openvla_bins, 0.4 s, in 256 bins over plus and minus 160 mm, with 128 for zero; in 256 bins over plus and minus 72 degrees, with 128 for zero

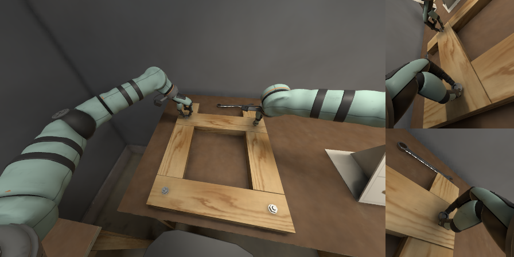R 278 -31 562, 3 67 74, 44 -67 59, 5, tips 13 26 105, 13 51 105, 6 37 53. L -30 -64 603, 4 67 74, -100 8 -2, 5, tips 14 -27 104, 13 -52 105, 6 -38 53. Base. Camera 460, -4 -67 -74

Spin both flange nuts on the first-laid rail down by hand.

128 128 127 129 145 146 0 128 128 128 128 128 128 128 128 128 128 128 128 129 146 147 0 128 128 128 128 128 128 128 128 128 128 128 128
